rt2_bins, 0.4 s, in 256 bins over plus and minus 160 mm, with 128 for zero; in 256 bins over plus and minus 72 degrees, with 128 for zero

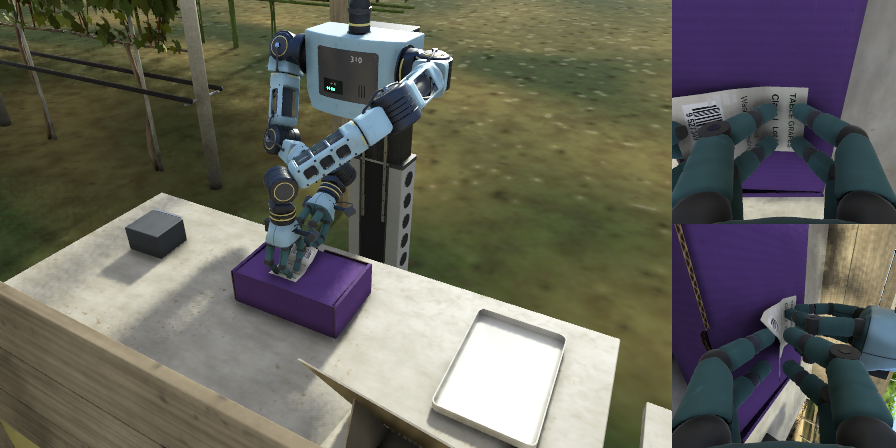R 493 113 131, 86 7 -50, 50 4 87, 7, tips 17 -16 132, 19 7 131, -19 6 131, -19 -21 131. L 577 121 108, 2 0 -100, 100 8 2, 13, tips 19 15 131, 19 -14 131, -19 -15 131, -19 15 131. Base. Camera 1339 774 856, -70 -47 -53, -55 84 -1

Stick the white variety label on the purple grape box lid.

0 128 128 128 128 128 128 229 130 122 128 128 128 128 128 128 128 128 128 128 128 128 128 128 128 128 213 128 128 128 128 128 128 128 128 128 128 128 128 128 128 128
